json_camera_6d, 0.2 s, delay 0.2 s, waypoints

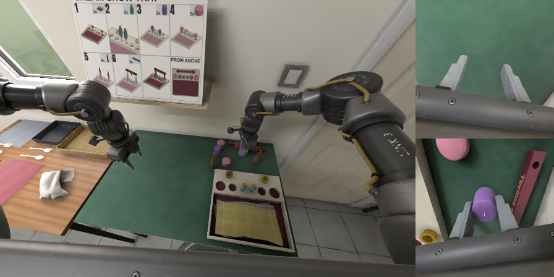R 187 58 729, 0 66 75, -9 -75 66, 35. L -302 90 574, 0 66 75, 15 -74 65, 55. Base. Head 3 49. Camera 1442, 0 -66 -75
{"right": {"position": [0.187, 0.058, 0.729], "rotation": [-0.996, 0.068, -0.063, -0.093, -0.746, 0.660], "gripper": 0.035}, "left": {"position": [-0.302, 0.090, 0.574], "rotation": [-0.988, -0.115, 0.099, 0.152, -0.741, 0.654], "gripper": 0.055}, "base": [0.000, 0.000, 0.000], "head": [0.050, 0.849]}

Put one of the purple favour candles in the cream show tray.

{"right": {"position": [0.177, 0.068, 0.680], "rotation": [-0.996, 0.062, -0.060, -0.086, -0.747, 0.660], "gripper": 0.000}, "left": {"position": [-0.302, 0.090, 0.574], "rotation": [-0.988, -0.115, 0.099, 0.152, -0.741, 0.654], "gripper": 0.055}, "base": [0.000, 0.000, 0.000], "head": [0.051, 0.848]}
